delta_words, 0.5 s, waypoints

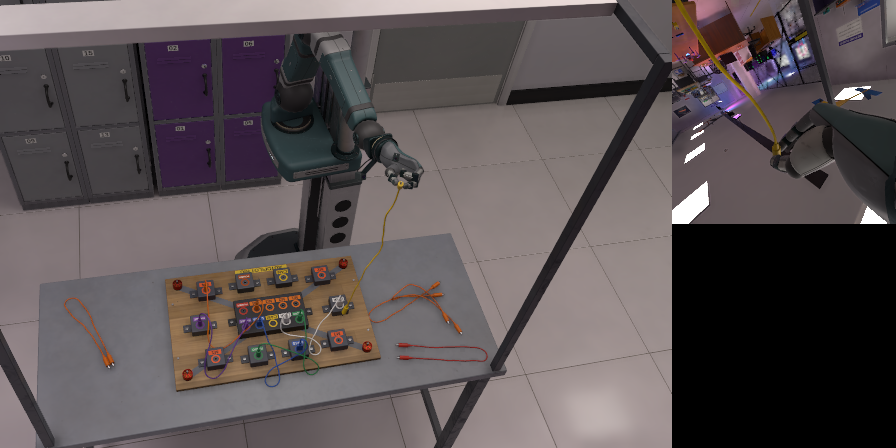R 260 1161 1084, -25 -41 -88, 96 0 -27, 1, tips 14 35 124, 16 58 125, 7 44 64. Base. Camera 1846, 8 77 63, 100 -10 0

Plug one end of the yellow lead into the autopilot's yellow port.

R right 4 away 1 tipaway 0 close 1t501504499i501496499m500500500 B394500499
